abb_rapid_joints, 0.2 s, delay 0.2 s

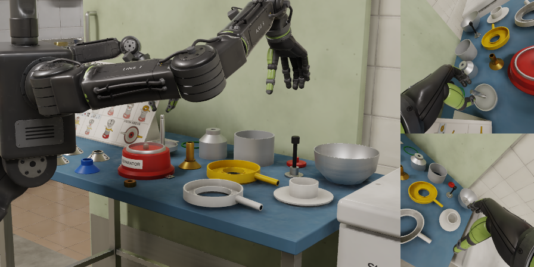R joints 103 50 -75 80 93 -79 2, 570 -263 308, -1 -1 -100, 87 50 -1, 96, tips 15 -12 123, 21 106 124, 4 106 125, -13 107 122, -28 104 102. L joints 78 70 -69 95 95 -64 -13, 513 333 160, 0 -1 -100, -81 59 0, 31, tips 15 -24 124, 23 -70 125, 6 -70 125, -10 -40 66, -22 -39 60. Torso joints 328. Base. Camera -269 -1488 524, 44 87 -22, 89 -45 1
T_ROB_R: MoveAbsJ [102.5,50.2,-75.1,80.1,92.9,-79.0,1.8], vmax, fine, tool0;
T_ROB_R: g_MoveTo 96.0;
T_ROB_R: Set_thumb [15.0,-12.1,123.1];
T_ROB_R: Set_index [21.1,105.7,124.2];
T_ROB_R: Set_middle [4.0,106.4,125.3];
T_ROB_R: Set_ring [-12.5,106.7,121.6];
T_ROB_R: Set_little [-28.2,104.4,102.2];
T_ROB_L: MoveAbsJ [78.2,69.8,-69.3,95.4,95.2,-63.6,-12.9], vmax, fine, tool0;
T_ROB_L: g_MoveTo 30.9;
T_ROB_L: Set_thumb [15.1,-23.8,124.1];
T_ROB_L: Set_index [23.4,-69.6,125.5];
T_ROB_L: Set_middle [6.1,-69.7,124.9];
T_ROB_L: Set_ring [-10.0,-40.1,66.1];
T_ROB_L: Set_little [-21.6,-39.1,59.7];
Set_torso [327.7];
Set_base [0.0,0.0,0.0];

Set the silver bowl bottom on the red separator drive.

T_ROB_R: Set_thumb [14.9,-12.0,123.1];
T_ROB_R: Set_index [21.1,105.6,124.3];
T_ROB_R: Set_ring [-12.6,106.7,121.6];
T_ROB_R: Set_little [-28.2,104.3,102.2];
T_ROB_L: MoveAbsJ [76.3,69.9,-69.7,95.3,94.4,-61.6,-13.7], vmax, fine, tool0;
T_ROB_L: g_MoveTo 30.8;
T_ROB_L: Set_thumb [15.2,-24.3,124.3];
T_ROB_L: Set_index [23.7,-69.0,125.0];
T_ROB_L: Set_middle [6.0,-69.1,125.2];
T_ROB_L: Set_ring [-10.1,-40.5,66.2];
T_ROB_L: Set_little [-21.4,-39.1,59.7];
